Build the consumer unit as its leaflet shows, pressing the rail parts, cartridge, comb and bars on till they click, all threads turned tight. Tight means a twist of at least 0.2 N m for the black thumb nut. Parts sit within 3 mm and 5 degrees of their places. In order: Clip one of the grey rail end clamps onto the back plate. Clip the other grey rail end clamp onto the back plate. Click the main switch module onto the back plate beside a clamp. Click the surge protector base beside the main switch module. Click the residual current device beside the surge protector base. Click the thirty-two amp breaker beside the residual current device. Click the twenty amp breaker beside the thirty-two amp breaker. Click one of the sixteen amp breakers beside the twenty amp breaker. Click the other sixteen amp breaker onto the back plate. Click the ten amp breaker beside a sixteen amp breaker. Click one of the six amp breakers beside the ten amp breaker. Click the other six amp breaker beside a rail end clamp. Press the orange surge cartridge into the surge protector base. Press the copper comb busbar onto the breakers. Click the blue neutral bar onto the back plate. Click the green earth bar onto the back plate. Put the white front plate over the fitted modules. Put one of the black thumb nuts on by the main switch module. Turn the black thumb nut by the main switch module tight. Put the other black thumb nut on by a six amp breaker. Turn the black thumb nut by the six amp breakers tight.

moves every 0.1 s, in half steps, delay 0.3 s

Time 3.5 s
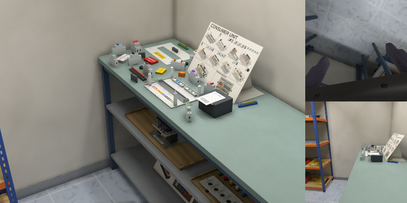C530 R636707381500600500406500533110e558692384

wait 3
R500502500e494490500
Re492486501
Re492486503
Re492488505
Re492484505
Re489480507
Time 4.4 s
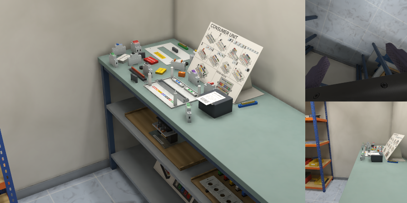C530 R636707381500600500406500533110e557690384

Re489478507
Re489478509
Re489478509
Re489476507
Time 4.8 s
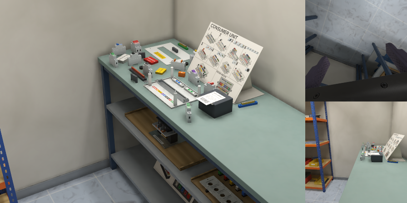C530 R636707381500600500406500533110e555687385

Re489476507
R500500502e491476507
Re491476507
Re491476507
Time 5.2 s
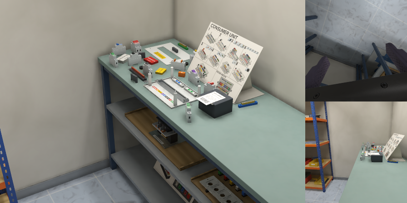C530 R636707381500600500406500533110e553682387

Re491476507
Re492474505
Re494476506
Re494478506
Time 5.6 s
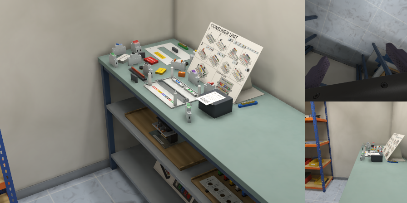C530 R636707381500600500406500533110e551677388

Re496482506
R500498500e496484504
Re498488504
hold
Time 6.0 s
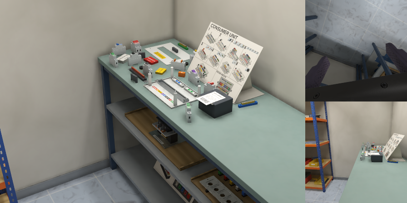C530 R636707381500600500406500533110e550671390

Re498492502
hold
hold
hold
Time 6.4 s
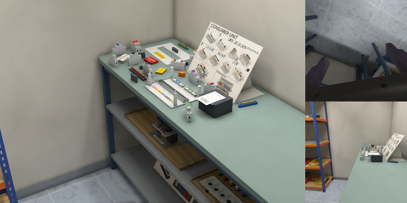C530 R636707381500600500406500533110e549669390

hold
hold
B501501500
B504504500
B508507500
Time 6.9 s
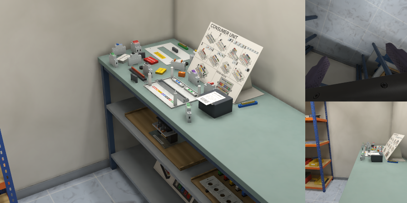C530 R636707381500600500406500533110e549668391

B512510499
B516514499
B520518499
R498500502 B523521499
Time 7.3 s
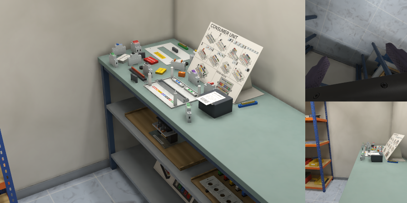C530 R635707383500600500406500533110e548668392

B527523498
B530526498
B533529498
B536532498
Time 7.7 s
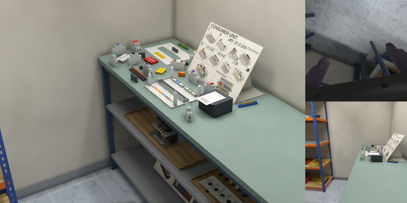C530 R631707393500600500406500534110e544668402

B539534498
B541536498
B544538498
B546540498
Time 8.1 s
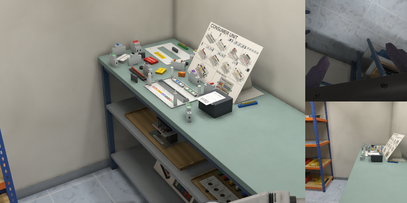C530 R625707409500600500406500534110e539668420

B548541497
B549543497
B550544497
B551545498
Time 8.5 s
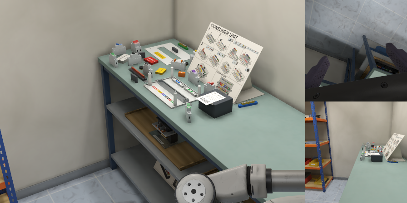C530 R617707432500600500406500535110e531668443

B552546497
B553546497
B553546497
B553546498
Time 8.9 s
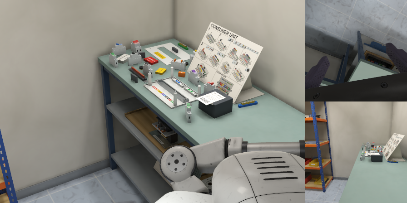C530 R609707458500600500406500535110e522668469

B552546497
B551545497
B550544497
B549543498
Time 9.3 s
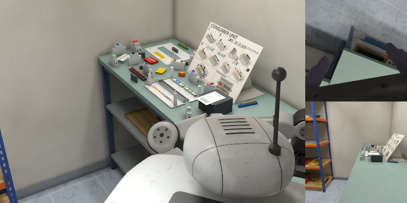C530 R599707485500600500407500536110e513668498

B548541498
B546540497
B544538497
B541536498
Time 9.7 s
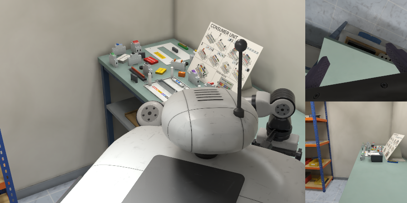C530 R591707512500600500407500537110e504668525

B538534498
B536532498
B533529498
B530526499
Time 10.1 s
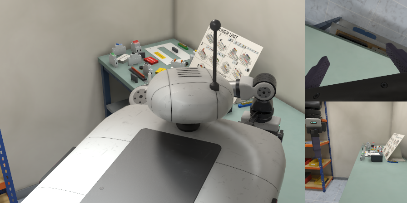C530 R584707535500600500407500538110e497668548

B526523499
B523520499
B519517499
B516513499
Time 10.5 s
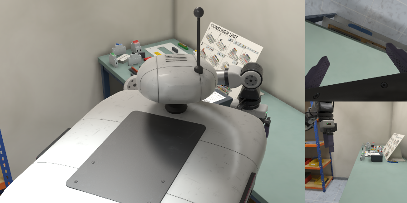C530 R578707553500600500408500538110e492668566

B512510499
B508507499
hold
B502502500
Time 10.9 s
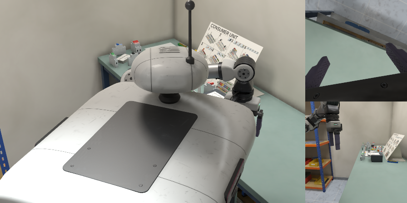C530 R575707563500600500408500538110e489668577

B503503500
B506506500
B509509499
B512513499
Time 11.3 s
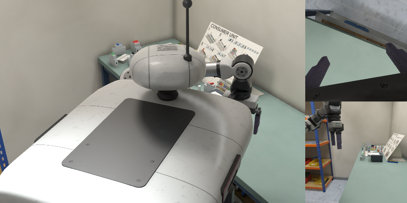C530 R574707566500600500408500539110e488668580

B514516499
B517519499
B520521498
B523524498
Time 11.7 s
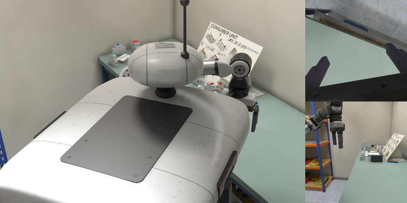C530 R572707570500600500408500539110e486668585

B526526498
B528529498
B530532498
B532534497
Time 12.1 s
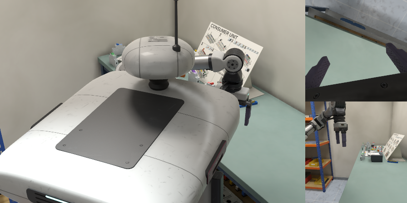C530 R568707581500600500408500539110e482668596

B534536497
B535537497
B537539497
B539541497
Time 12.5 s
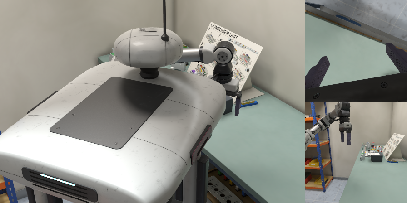C530 R562707597500600500408500540110e476668613

B540543497
B541544497
B542544497
B543545497
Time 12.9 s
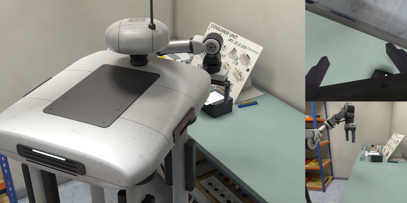C530 R554707617500600500409500541110e468668634

B544546496
B545547496
B544547496
B544546497
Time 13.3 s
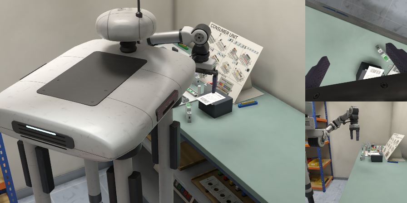C530 R545707641500600500409500541110e459668658

B544546497
B544546497
B543545496
B542544496
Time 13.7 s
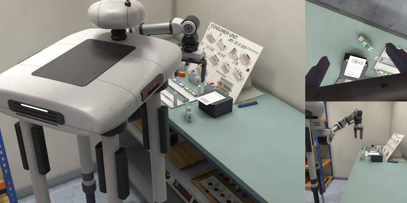C530 R536707665500600500409500542110e451668683

B540543497
B539542497
B538540497
B537538497
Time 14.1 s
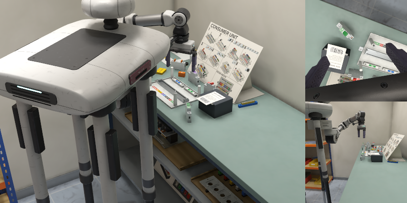C530 R528707690500600500410500543110e443668708

B535537497
B533535497
B531533498
B529530498
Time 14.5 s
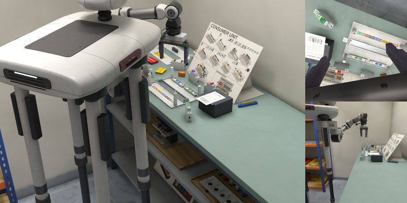C530 R521707711500600500410500544110e436668731

B527528498
B524525498
B521523498
B518520499
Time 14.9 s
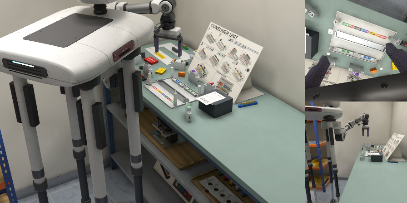C530 R515707729500600500411500545110e430668749

B516517499
B514514499
B511511499
B507508499
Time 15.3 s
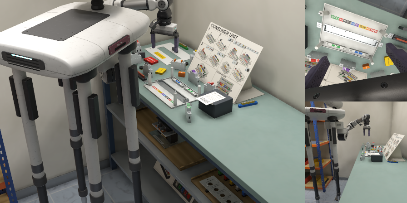C530 R511707741500600500411500545110e426668762

B504505500
hold
hold
hold
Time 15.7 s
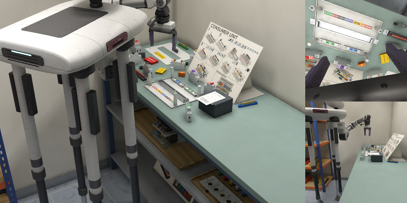C530 R509707748500600500411500546110e424668768

hold
hold
R493500518500492500460
R488502537500482500460
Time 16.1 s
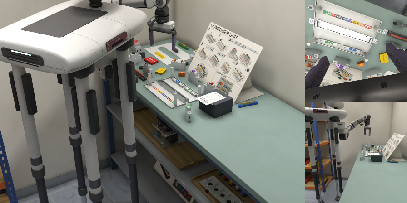C530 R509707748500600500411500545110e424668769

R480510559500472500460
R475520573500464500500
R470530586500454500500
R466536594500446500460
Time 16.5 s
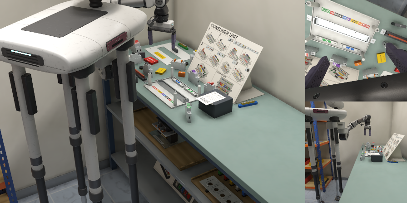C530 R507707752500600500408500540110e422669768

R466538596502442500460
R468538596502440500460
R468538594502438500460
R468538592500436500468e485500491
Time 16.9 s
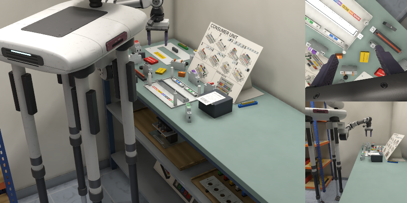C530 R501713769500600499400500509070e414672766

R468536590500436500500
R470536590502436500500
R470536590502438500500
R468536590502438500500
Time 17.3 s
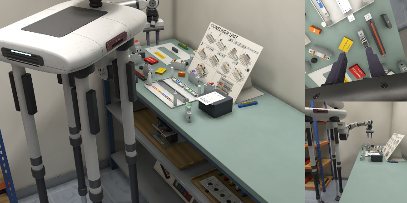C530 R494721789500600499407499464030e409674764

R468536592502438500500
R470538592502438498500
R470538592502438498500
R468538594500440500500
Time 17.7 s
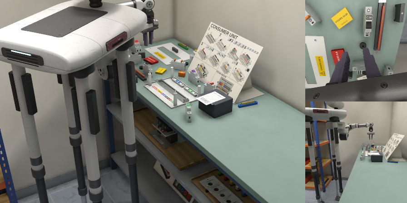C530 R488729808500600499433499426027e409675765

R468540596500442500500
R470544596502444500500
R472544584502452500500
R477544569502464500500
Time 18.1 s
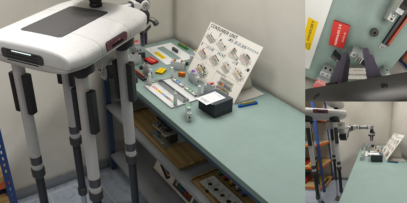C530 R481737828500600499473499404027e413679769

R487542541502478500500
R497540518
R502528504502498500500
R502518500
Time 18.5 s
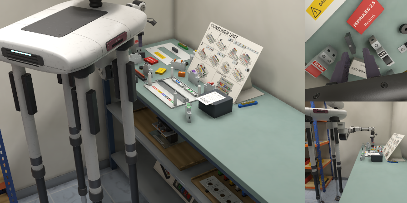C530 R474747845500600499508499400027e420686774

hold
hold
hold
hold
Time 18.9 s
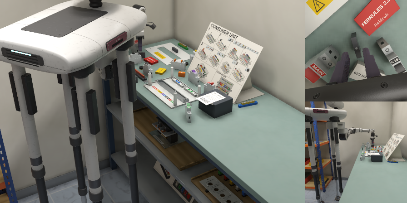C530 R474753848500600500512500401027e421689775

R506510500500496500500
R510520499500492500500
R508534499
R504540498500498500473
R500532500
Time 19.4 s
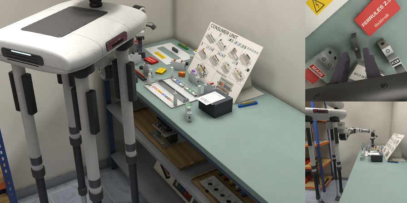C530 R474754848500600500513500401027e421689775

R500516500
R500504500
hold
hold
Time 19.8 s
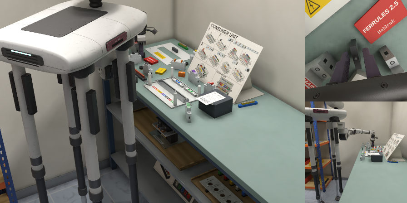C530 R475761847500600500516500401027e421693776

hold
hold
R500478500
R500454498
R505430488500496500500
